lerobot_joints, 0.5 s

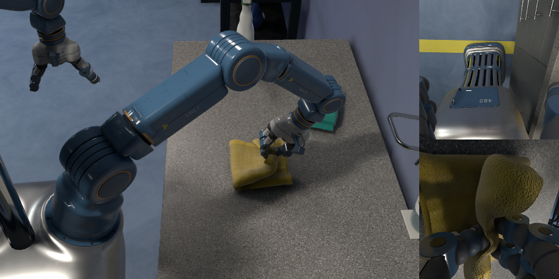R joints 55 45 -19 70 20 79 -163, 260 -573 69, 3 55 -84, 6 83 55, 1, tips 0 -11 112, 15 13 116, -15 11 115. L joints -49 31 -13 104 -11 58 134, 373 -65 260, 0 0 -100, 0 -100 0, 115, tips 0 72 116, 15 -71 117, -15 -71 117. Torso joints 288. Camera -643 -330 1036, 70 -6 -71, -10 -100 -1
{"right_j1.pos": 55.3, "right_j2.pos": 45.5, "right_j3.pos": -19.4, "right_j4.pos": 69.9, "right_j5.pos": 19.9, "right_j6.pos": 79.4, "right_j7.pos": -163.0, "right_grip.pos": 0, "right_thumb_x.pos": 0.0, "right_thumb_y.pos": -10.9, "right_thumb_z.pos": 112.0, "right_index_x.pos": 15.4, "right_index_y.pos": 13.1, "right_index_z.pos": 115.5, "right_middle_x.pos": -15.3, "right_middle_y.pos": 11.3, "right_middle_z.pos": 114.8, "left_j1.pos": -49.5, "left_j2.pos": 31.4, "left_j3.pos": -13.1, "left_j4.pos": 104.3, "left_j5.pos": -10.6, "left_j6.pos": 57.8, "left_j7.pos": 134.2, "left_grip.pos": 100, "left_thumb_x.pos": 0.0, "left_thumb_y.pos": 72.0, "left_thumb_z.pos": 115.6, "left_index_x.pos": 15.2, "left_index_y.pos": -70.6, "left_index_z.pos": 117.3, "left_middle_x.pos": -15.2, "left_middle_y.pos": -70.6, "left_middle_z.pos": 117.3, "t1.pos": 287.6}

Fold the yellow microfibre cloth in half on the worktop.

{"right_j1.pos": 57.0, "right_j2.pos": 49.2, "right_j3.pos": -18.7, "right_j4.pos": 65.7, "right_j5.pos": 20.3, "right_j6.pos": 79.4, "right_j7.pos": -163.2, "right_grip.pos": 0, "right_thumb_x.pos": 0.0, "right_thumb_y.pos": -7.5, "right_thumb_z.pos": 109.7, "right_index_x.pos": 15.3, "right_index_y.pos": 8.1, "right_index_z.pos": 112.8, "right_middle_x.pos": -15.1, "right_middle_y.pos": 7.8, "right_middle_z.pos": 112.8, "left_j1.pos": -49.5, "left_j2.pos": 31.5, "left_j3.pos": -13.1, "left_j4.pos": 104.2, "left_j5.pos": -10.6, "left_j6.pos": 57.9, "left_j7.pos": 134.2, "left_grip.pos": 100, "left_thumb_x.pos": 0.0, "left_thumb_y.pos": 72.0, "left_thumb_z.pos": 115.6, "left_index_x.pos": 15.2, "left_index_y.pos": -70.6, "left_index_z.pos": 117.3, "left_middle_x.pos": -15.2, "left_middle_y.pos": -70.6, "left_middle_z.pos": 117.3, "t1.pos": 287.6}
